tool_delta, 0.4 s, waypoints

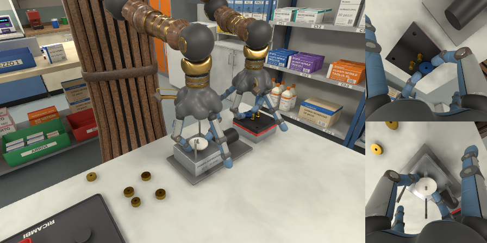R 26 392 522, 0 100 0, 81 0 58, 53, tips 0 -37 178, 122 0 175, 0 36 178, -121 0 175. L 220 417 705, 0 100 0, -81 0 -58, 41, tips 0 30 163, 144 0 159, 0 -31 163, -145 0 159. Camera 472, -3 52 85, 100 5 0

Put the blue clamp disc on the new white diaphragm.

R500500500500500500502t500499500i500500500m500501500r500500500 L500500500500500500494t500496500i501500499m500504499r499500499
